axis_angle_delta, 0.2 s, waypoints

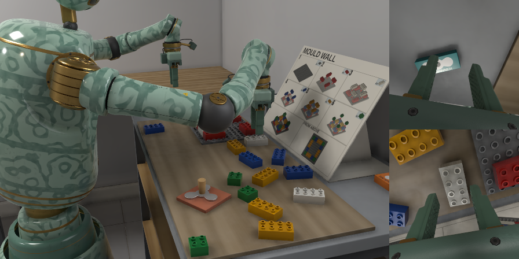R 608 -185 63, 0 -1 -100, 24 97 -1, 41. L 509 283 111, 0 -1 -100, -14 -99 1, 41. Base. Camera 63 -1149 459, 32 88 -34, 93 -35 -3

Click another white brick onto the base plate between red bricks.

right position: -0.2 0.4 -2.9; rotation: 0.65 0.72 -0.23 0.1
left position: 0.1 -0.1 -0.1
base: 0.0 0.0 0.0
